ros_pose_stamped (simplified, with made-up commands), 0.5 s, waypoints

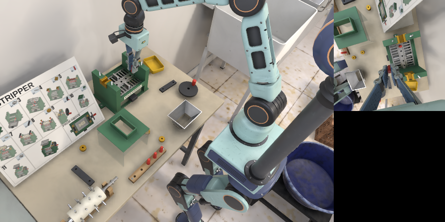R 527 115 984, -1 0 -100, 100 -1 -1, 11. Base. Camera -7 683 1749, 31 -52 -80, -75 -64 13
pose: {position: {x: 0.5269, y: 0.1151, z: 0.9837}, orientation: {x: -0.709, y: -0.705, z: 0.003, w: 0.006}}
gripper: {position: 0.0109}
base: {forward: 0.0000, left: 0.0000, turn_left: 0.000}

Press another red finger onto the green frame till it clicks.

pose: {position: {x: 0.5956, y: 0.0602, z: 0.9291}, orientation: {x: -0.710, y: -0.704, z: 0.003, w: 0.001}}
gripper: {position: 0.0000}
base: {forward: -0.0002, left: 0.0001, turn_left: 0.000}
